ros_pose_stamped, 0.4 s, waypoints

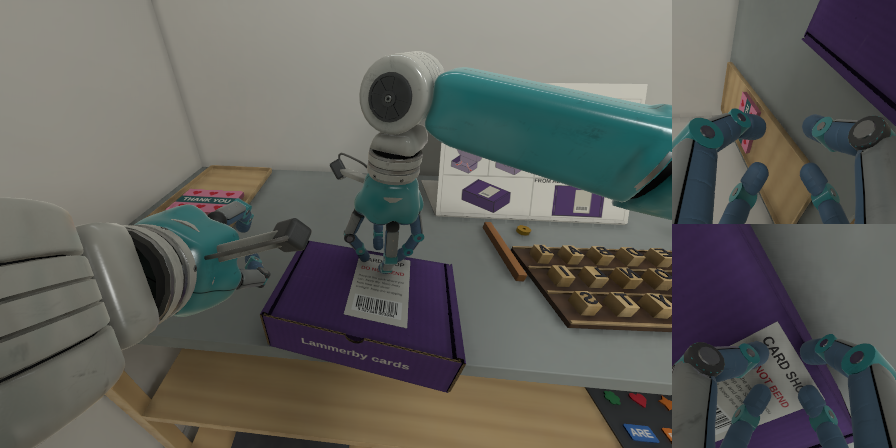R 457 -46 888, 1 0 -100, 8 -100 0, 33, tips 0 -23 123, 24 0 124, 0 24 124, -22 0 124. L 381 135 957, 84 7 -54, -22 -87 -44, 38, tips 0 26 123, 25 0 123, 0 -25 123, -26 0 123. Base. Head 3 35. Camera 165 5 1145, 82 4 -58, 5 -100 0
right_pose: {position: {x: 0.4567, y: -0.0457, z: 0.8878}, orientation: {x: -0.999, y: -0.039, z: -0.004, w: 0.001}}
right_gripper: {position: 0.0334}
right_thumb: {thumb_x: 0.0000, thumb_y: -0.0230, thumb_z: 0.1235}
right_index: {index_x: 0.0240, index_y: 0.0000, index_z: 0.1237}
right_middle: {middle_x: 0.0000, middle_y: 0.0238, middle_z: 0.1235}
right_ring: {ring_x: -0.0225, ring_y: 0.0000, ring_z: 0.1235}
left_pose: {position: {x: 0.3811, y: 0.1345, z: 0.9568}, orientation: {x: -0.854, y: 0.207, z: -0.454, w: 0.148}}
left_gripper: {position: 0.0378}
left_thumb: {thumb_x: 0.0000, thumb_y: 0.0259, thumb_z: 0.1232}
left_index: {index_x: 0.0254, index_y: 0.0000, index_z: 0.1232}
left_middle: {middle_x: 0.0000, middle_y: -0.0252, middle_z: 0.1234}
left_ring: {ring_x: -0.0256, ring_y: 0.0000, ring_z: 0.1231}
base: {forward: 0.0000, left: 0.0000, turn_left: 0.000}
head: {pan: 0.054, tilt: 0.613}

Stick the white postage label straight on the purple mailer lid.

right_pose: {position: {x: 0.4562, y: -0.0454, z: 0.8961}, orientation: {x: -0.999, y: -0.039, z: -0.005, w: 0.001}}
right_gripper: {position: 0.0329}
right_thumb: {thumb_x: 0.0000, thumb_y: -0.0224, thumb_z: 0.1227}
right_index: {index_x: 0.0227, index_y: 0.0000, index_z: 0.1230}
right_middle: {middle_x: 0.0000, middle_y: 0.0236, middle_z: 0.1235}
right_ring: {ring_x: -0.0232, ring_y: 0.0000, ring_z: 0.1230}
left_pose: {position: {x: 0.3807, y: 0.1344, z: 0.9571}, orientation: {x: -0.854, y: 0.207, z: -0.454, w: 0.148}}
left_thumb: {thumb_x: 0.0000, thumb_y: 0.0264, thumb_z: 0.1234}
left_index: {index_x: 0.0256, index_y: 0.0000, index_z: 0.1232}
left_middle: {middle_x: 0.0000, middle_y: -0.0254, middle_z: 0.1234}
left_ring: {ring_x: -0.0250, ring_y: 0.0000, ring_z: 0.1225}
head: {pan: 0.055, tilt: 0.614}
